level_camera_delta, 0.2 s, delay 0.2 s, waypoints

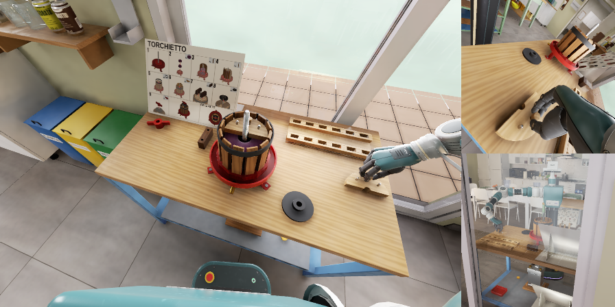R 471 534 282, -1 100 0, -100 -1 5, 10, tips 15 33 124, 24 58 126, 6 58 125, -10 40 63, -21 39 57. Base. Camera 573, 0 81 58, 100 0 0

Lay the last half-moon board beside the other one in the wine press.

R500497500501501500490t501510497i499495498m500494498r500500496l500500497 B500500500
